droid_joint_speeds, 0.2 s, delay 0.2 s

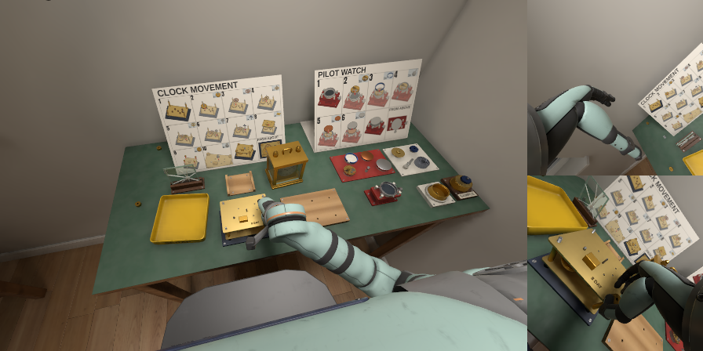R joints 6 18 -45 127 25 -110 79, 320 -74 86, 0 -1 -100, 100 9 0, 9, tips 18 24 89, 14 56 91, 6 36 63. L joints 111 62 -69 81 121 -106 79, 537 195 564, 0 0 -100, -100 0 0, 81, tips 13 10 103, 18 -89 104, 3 -90 105. Torso joints 381. Base. Head -12 53. Camera 74 -14 652, 57 -12 -81, -21 -98 0

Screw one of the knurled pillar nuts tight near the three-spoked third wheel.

[-0.07, 0.16, 0.03, 0.12, 0.03, 0.08, -0.07, 0.88, -0.001, -0.017, 0.012, 0.000, 0.000, 0.000, 0.000, 0.000, 0.000, 0.00, 0.01, 0.00, 0.01, 0.00, 0.00, 0.00, 0.00, 0.000, 0.000, 0.000, 0.000, 0.000, 0.000, 0.000, 0.000, 0.000, 0.000, 0.000, 0.000, 0.00, 0.00, 0.00]
